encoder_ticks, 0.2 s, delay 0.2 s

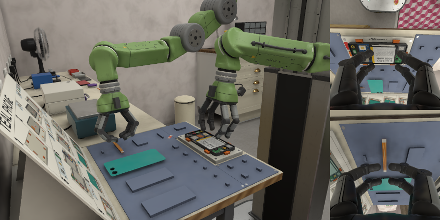R joints -4 22 25 42 158 108 -31, 594 -106 35, 0 21 -98, -100 -2 0, 14, tips 18 -15 130, 18 15 130, -18 15 131, -18 -15 131. L joints -39 -42 52 91 136 112 92, 335 31 57, 20 0 -98, -1 100 0, 52, tips 18 34 147, 18 -33 147, -18 -33 147, -18 33 146. Torso joints 803. Base. Camera 788 562 359, -45 -84 -32, -88 48 -4
1997,2295,2336,2531,3843,3272,1695,14,18,-15,130,18,15,130,-18,15,131,-18,-15,131,1602,1574,2640,3078,3597,3324,3097,52,18,34,147,18,-33,147,-18,-33,147,-18,33,146,803,0,0,2048

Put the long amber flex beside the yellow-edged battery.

1997,2291,2339,2534,3842,3275,1695,14,18,-15,131,18,15,130,-18,15,131,-18,-15,131,1675,1615,2689,3002,3596,3438,2967,53,18,35,147,18,-35,147,-18,-35,147,-18,35,147,803,0,0,2048
